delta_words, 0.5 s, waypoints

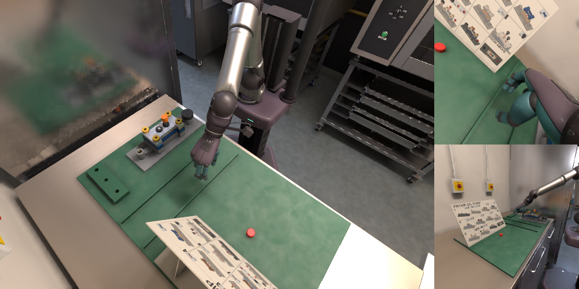R -13 690 418, 0 100 1, -51 1 -86, 46, tips 15 16 124, 23 77 125, 7 77 125, -10 40 66, -21 39 59. Base. Camera 817, 2 79 61, 100 -2 0

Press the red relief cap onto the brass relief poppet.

R right 136 down 62 near 169 tipaway 0 open 1t500499500m500500500l500500499 B500500500
